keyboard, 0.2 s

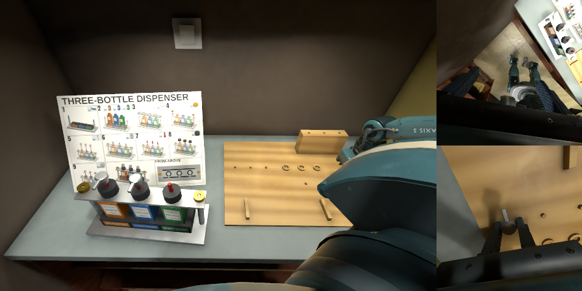R 418 523 420, 0 100 -1, -100 0 4, 29. L -381 6 17, 0 100 0, 82 0 58, 110. Base. Head -35 41. Camera 548, 0 66 75, 100 0 0

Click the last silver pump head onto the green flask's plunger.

R> x12
